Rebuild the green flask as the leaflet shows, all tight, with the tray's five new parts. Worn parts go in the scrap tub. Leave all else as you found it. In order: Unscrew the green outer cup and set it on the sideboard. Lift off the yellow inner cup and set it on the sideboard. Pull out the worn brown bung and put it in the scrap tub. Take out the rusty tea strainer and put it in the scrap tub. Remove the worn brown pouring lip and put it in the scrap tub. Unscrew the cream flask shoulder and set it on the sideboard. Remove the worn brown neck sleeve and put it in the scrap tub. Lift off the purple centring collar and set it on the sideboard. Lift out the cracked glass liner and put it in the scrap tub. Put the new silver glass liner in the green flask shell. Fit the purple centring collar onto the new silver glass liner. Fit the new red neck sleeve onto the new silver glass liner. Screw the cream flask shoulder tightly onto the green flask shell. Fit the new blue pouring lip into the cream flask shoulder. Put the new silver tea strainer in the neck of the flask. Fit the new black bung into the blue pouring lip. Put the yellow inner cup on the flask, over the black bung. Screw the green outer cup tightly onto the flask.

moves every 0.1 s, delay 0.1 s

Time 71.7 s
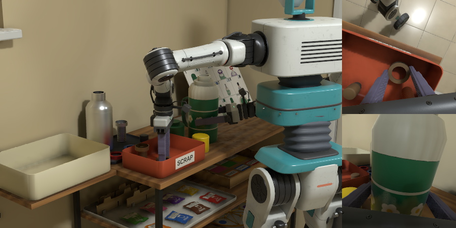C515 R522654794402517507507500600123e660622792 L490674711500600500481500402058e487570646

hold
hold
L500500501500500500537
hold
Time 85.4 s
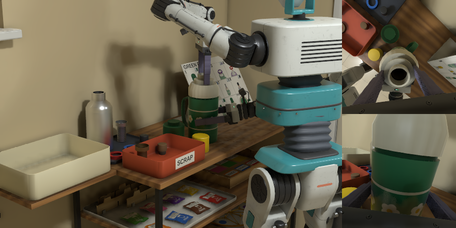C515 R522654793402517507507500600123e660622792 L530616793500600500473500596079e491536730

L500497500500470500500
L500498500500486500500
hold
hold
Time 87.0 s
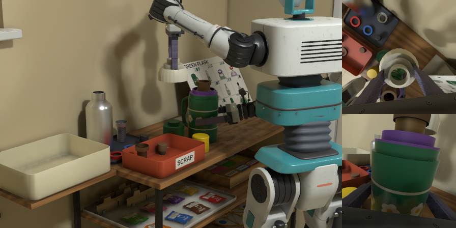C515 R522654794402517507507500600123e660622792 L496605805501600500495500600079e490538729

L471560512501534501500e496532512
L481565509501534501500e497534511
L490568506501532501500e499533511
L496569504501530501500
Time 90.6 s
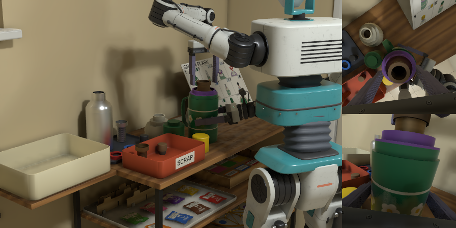C515 R522654793402517507507500600123e660622792 L530618793500600500589500546093e489542730

L500500500
L500500500500500500460
L500500500500500500460
L500500500500500500460
hold
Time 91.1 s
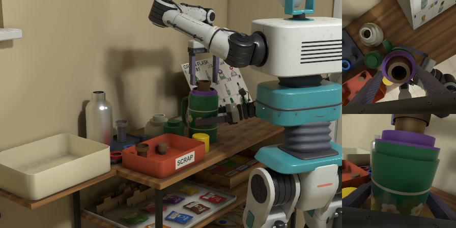C515 R522654793402517507507500600123e660622792 L530618793500600500589500546093e489542730

L500500500500500500460
L500500500500500500460
L500500500500500500490
L500500500500500500490
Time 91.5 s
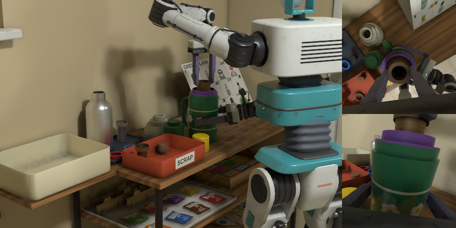C515 R522654794402517507507500600123e660622792 L530618793500600500589500546059e489542730

L500499500500500500490
L500493500
L499487498
L495484488
L489486476
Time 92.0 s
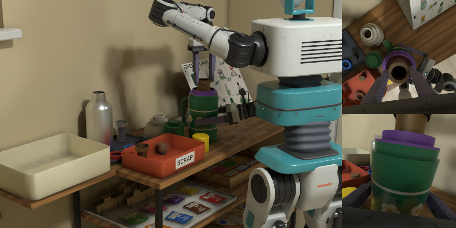C515 R522654794402517507507500600123e660622792 L530615793500600500589500546059e489541730

L479495461
L470506451e475508449
L466519449499501500500e476516445
L465528452e480523446
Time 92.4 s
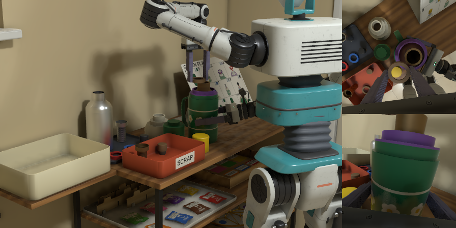C515 R522654794402517507507500600123e660622792 L519614775500600501589499546059e478544707

L465535456
L466539459
L466541460
L467542462500501501500
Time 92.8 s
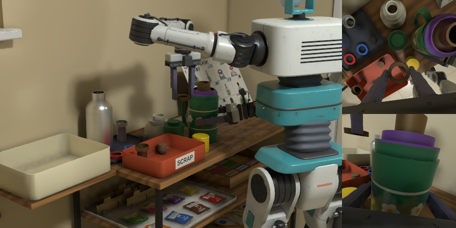C515 R522654793402517507507500600123e661622792 L506628758500600500589499545059e474554690

L468544463
L469545463
L470546464499501500500
L473548466
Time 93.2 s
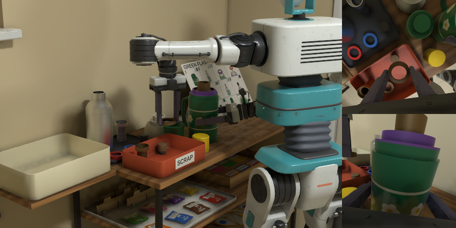C515 R522654793402517507507500600123e660622792 L492647742500600500590500544059e476566669

L479551472500500501500
L485551480
L492540490
L498527497
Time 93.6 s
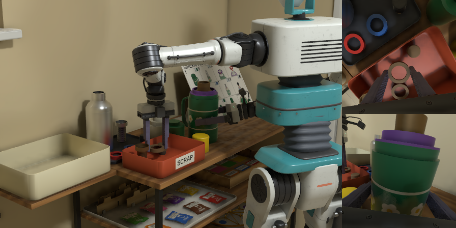C515 R522654793402517507507500600123e660622792 L482671729500600499590500544059e478570663

L500513500
hold
hold
L500500500500500500540
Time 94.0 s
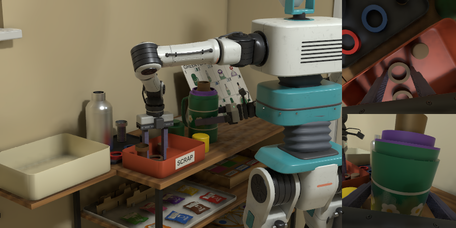C515 R522654793402517507507500600123e660622792 L482676729500600500590500544059e477570664

L500500500500500500540
L500500500500500500540
L500500500500500500540
L500500500500500500540
L500500500500500500521
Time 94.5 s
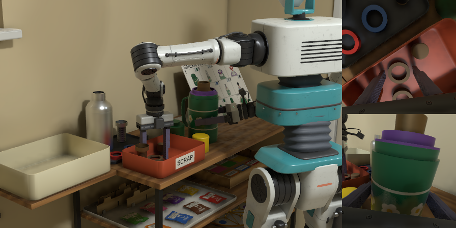C515 R522654793402517507507500600123e660622792 L482676729500600500590500544097e477570665

hold
hold
L500499500
L500494500
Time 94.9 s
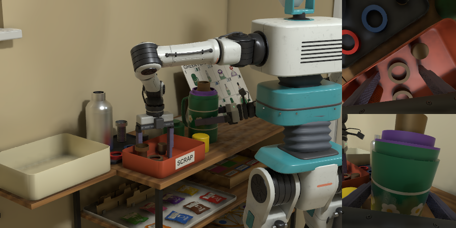C515 R522654793402517507507500600123e660622792 L482676729500600500590500544108e477570665

L502488501500501500500
L510481508500503500500
L520474516500506500500
L529467525500511500500
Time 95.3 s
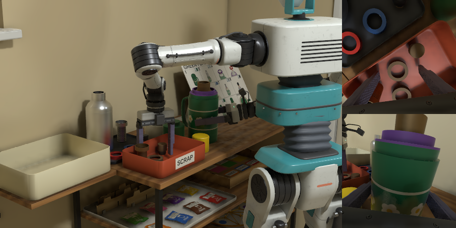C515 R522654793402517507507500600123e660622792 L484671730500600500591500542108e478570663

L534461533500515500500
L535458537500517500500
L534458538500518499500
L532458540500519499500e495488549
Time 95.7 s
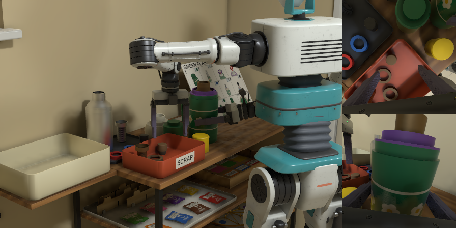C515 R522654793402517507507500600123e660622792 L497655743499600500597501522108e474567675

L529458542500520500500e499485553
L528459543499521500500e502481553
L527459545500520499500e508478553
L528461547500519499500
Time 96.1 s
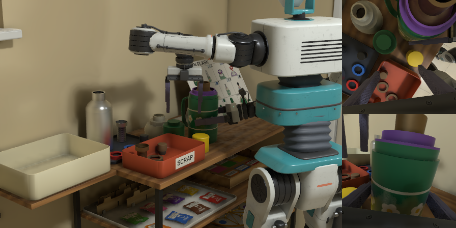C515 R522654793402517507507500600123e660622792 L512634764499600500599501488108e475557703

L528463547500518500500
L528466547501516500500
L527471545501514499500
L522481536501510500500
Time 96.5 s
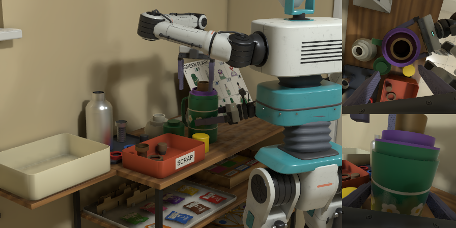C515 R522654794402517507507500600123e660622792 L523620782500600500594500466108e481551720

L516493524501506500500e515493523
L508508512
L502520503
L500527500
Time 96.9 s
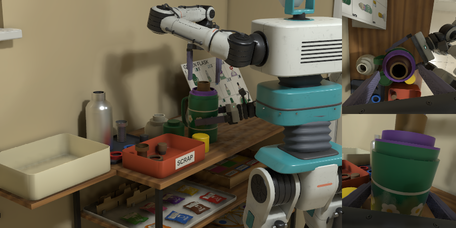C515 R522654794402517507507500600123e660622792 L530616793500600500590500456108e487548731

L500525500
L500515500
L500505499500500500500
hold
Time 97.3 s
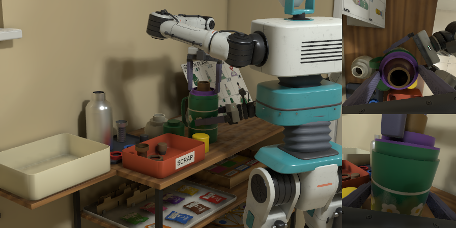C515 R522654794402517507507500600123e660622792 L530626793500600500590500456108e487553732

hold
L499499500500500500460
L499499500500500500460
L500500500500500500460
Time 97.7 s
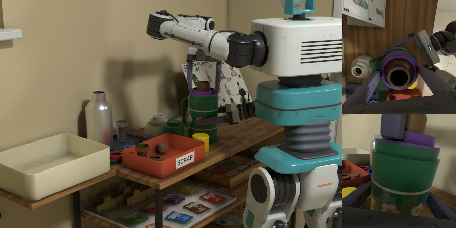C515 R522654794402517507507500600123e660622792 L530626793500600500590500456108e487553732

hold
L500500500500500500460
L500500500500500500490
L500495500500500500490
L500485500500500500490
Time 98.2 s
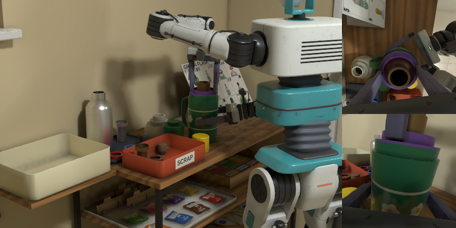C515 R522654794402517507507500600123e660622792 L530626793500600500590500456091e487553732

L500476500
L500470500e503484498
L505470505
L513475514
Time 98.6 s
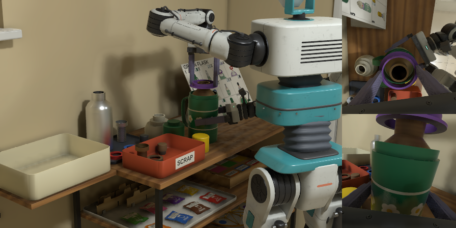C515 R522654794402517507507500600123e660622792 L530617793500600500590500456091e487549731

L522483527
L532490540500501500500
L538500547e543499542
L540511549501501500500e548504541
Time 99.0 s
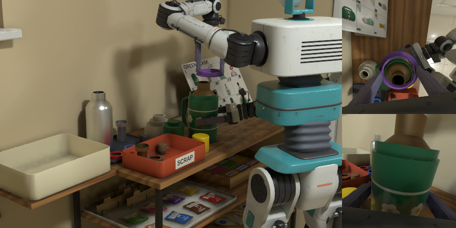C515 R522654793402517507507500600123e660622792 L539609804500600499590499456091e497545742

L539522546
L538532540502501501500
L536542532502501501500
L535549523502501500500
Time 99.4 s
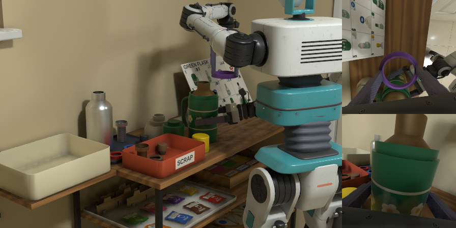C515 R522654793402517507507500600123e660622792 L558619825500600499589499454091e523553762

L531555511502501500500e525527512
L526559501501501500500
L520560492501501500500
L515561485501501500500
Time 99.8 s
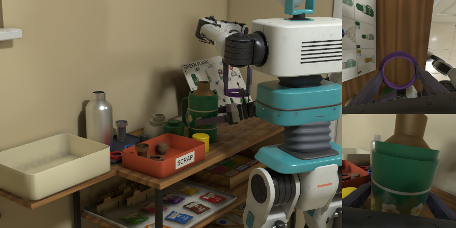C515 R522654793402517507507500600123e660622792 L569640829500600499588500453091e532563765

L511560482e497527498
L508559483500501499500e500528498
L505549488e503525498
L502535494
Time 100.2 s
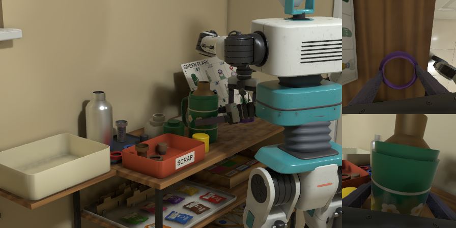C515 R522654794402517507507500600123e660622792 L575669822500600500588500452091e533578765

L500520499
hold
hold
L499501500500500500515
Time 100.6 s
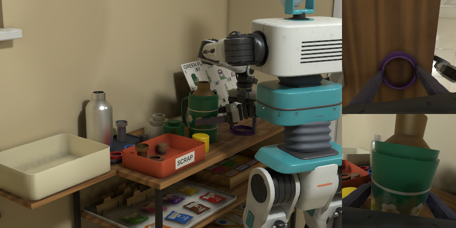C515 R522654794402517507507500600123e660622792 L575676821500600500588500452091e534581765

hold
hold
hold
L500500501
hold
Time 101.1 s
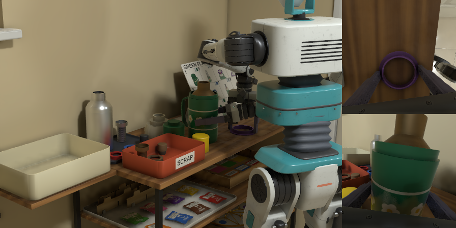C515 R522654794402517507507500600123e660622792 L575677821500600500588500452106e534582765

L501498500
L500494500
L499486500
L493470500500498500500
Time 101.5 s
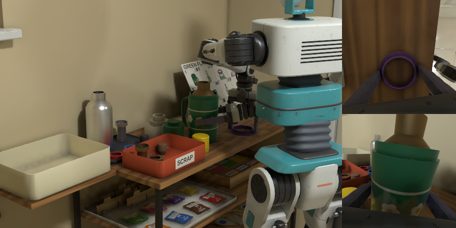C515 R522654794402517507507500600123e660622792 L575675821500600500588500452106e533580765

L485455499500495500500
L477447499500492500500e474464495
L470446497500491500500
L465446495499490500500
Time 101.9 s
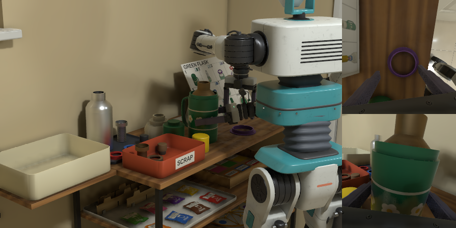C515 R522654794402517506507500600123e660622792 L568655821500600501591500459106e521566762

L463448492499489500500
L462450488499489500500
L461452483499489500500e469471476
L461456476499489500500e468472471
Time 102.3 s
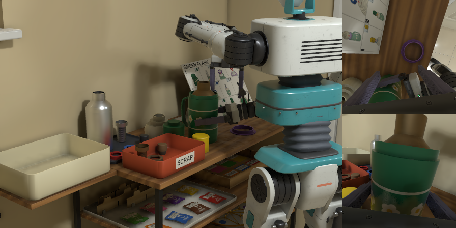C515 R522654794402517507507500600123e660622792 L554635818500600501596500473106e511557756

L461460469499489500500e467477467
L464467462499490500500e466482462
L468476458499492501500
L476488464499494501500
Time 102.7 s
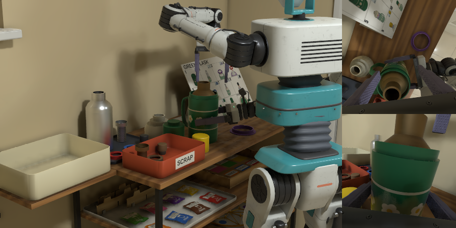C515 R522654794402517507507500600123e660622792 L537618805501600501599500488106e496547741

L485499474498496500500
L493509486
L498516495
L500519499
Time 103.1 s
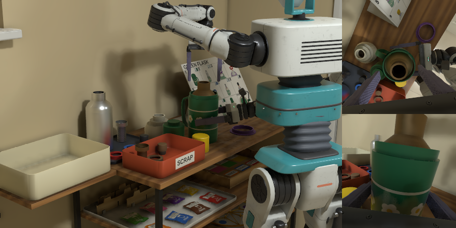C515 R522654793402517507507500600123e660622792 L530616793500600501600500495106e488546731

L500517500
L500510500
hold
hold
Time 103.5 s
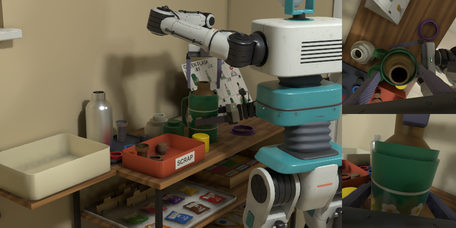C515 R522654794402517507507500600123e660622792 L530623793500600500600500494106e487549731

L500499500501500500460
L500499500501500500460
L500500500500500500460
hold
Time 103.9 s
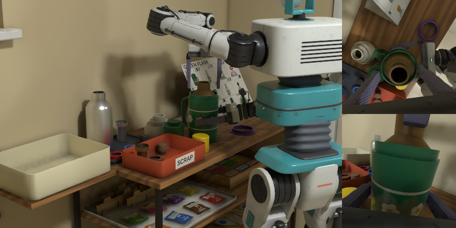C515 R522654794402517507507500600123e660622792 L530622793500600500600500494106e487549731

L500500500500500500460
L500500500500500500460
L500500500500500500460
L501500500500500500460
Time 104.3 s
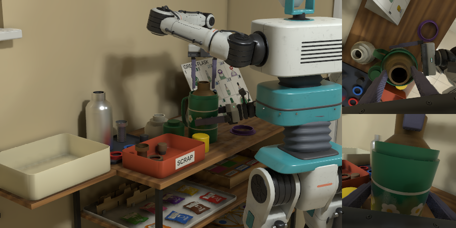C515 R522654794402517507507500600123e660622792 L530623793500600500600500494056e487549731

L501500500500500500460
L500500500500500500490
L500498499500500500490
L500488499500500500490e501492498
L501474500e503486498
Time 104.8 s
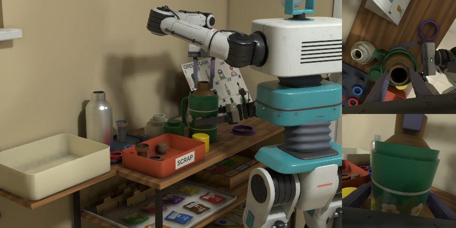C515 R522654794402517507507500600123e660622792 L530623793500600500600500494051e487549731

L501459501e504482497
L501451500e505480496
L500447500e506479496
L500448500e508479497
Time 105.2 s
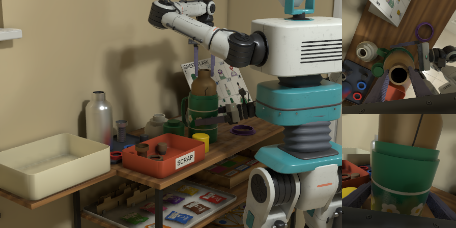C515 R522654793402517507507500600123e660622792 L530604793500600500600500494051e490540730

L500448500e509479498
L500449500e510480499
L500452501e511481499
L500457498e510483498
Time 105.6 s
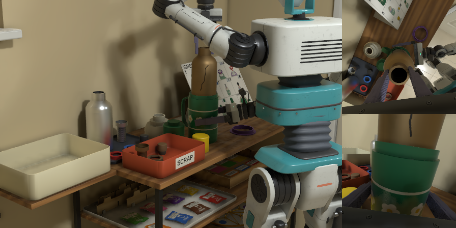C515 R522654793402517507507500600123e660622792 L530585793500600500600500494051e493533730

L495464487e503484488
L487473473e494484473
L477485457500499500500e481493458
L470497447500498500500e475500446
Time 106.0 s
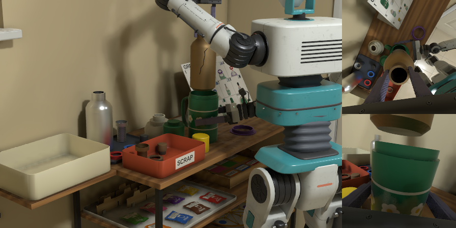C515 R522654794402517507507500600123e660622792 L526569785500600500600500494051e492526719

L467509443e473511442
L468518443499498500500e473523444
L471528446e476532447
L475535448499498500500e480539449
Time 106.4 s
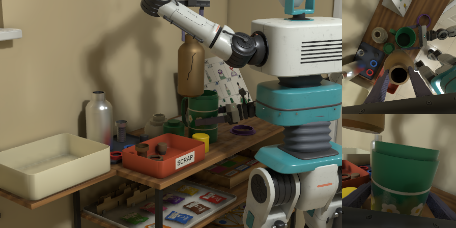C515 R522654793402517507507500600123e660622792 L514573764500600501600500497051e483531700

L481542452e485543452
L486548456499498499500e491545455
L493554463
L498559471498499499500
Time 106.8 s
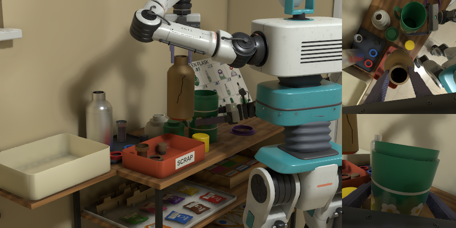C515 R522654793402517507507500600123e660622792 L505591743500600501600500499051e476550678

L501560481498499500500
L502557489499499500500
L502543495
L501527498
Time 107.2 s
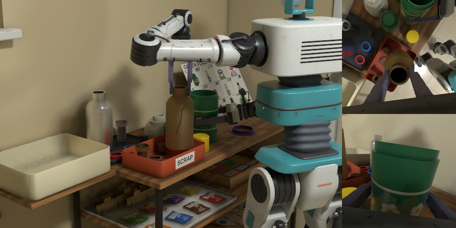C515 R522654793402517507507500600123e660622792 L505617734499600500600501501051e477565666

L500511500
L500502500
hold
hold
L500501500500500500520
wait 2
